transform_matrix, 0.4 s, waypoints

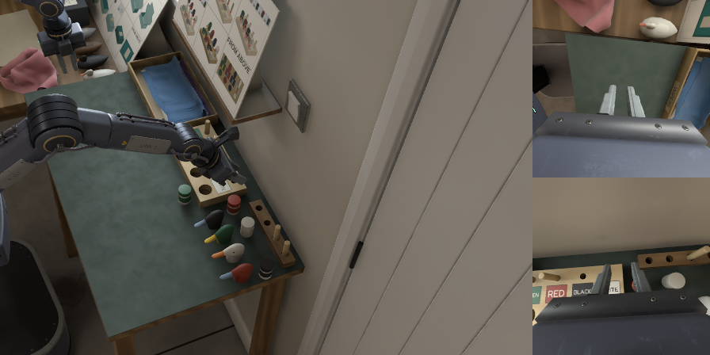R 700 -330 99, 64 -7 -76, -10 -99 1, 34. L 458 180 131, 9 -1 -100, 99 -9 9, 18. Base. Camera 93 -1202 1362, 40 50 -76, 85 -52 11
right matrix: 0.760 -0.100 0.642 0.700 -0.072 -0.995 -0.070 -0.330 0.646 0.007 -0.763 0.099; gripper: 0.034
left matrix: 0.094 0.992 0.088 0.458 0.996 -0.094 -0.009 0.180 -0.001 0.089 -0.996 0.131; gripper: 0.018
base: 0.000 0.000 0.000

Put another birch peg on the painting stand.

right matrix: 0.759 -0.100 0.643 0.695 -0.072 -0.995 -0.070 -0.496 0.647 0.006 -0.763 0.085
left matrix: 0.094 0.992 0.088 0.458 0.996 -0.094 -0.008 0.180 0.000 0.089 -0.996 0.131
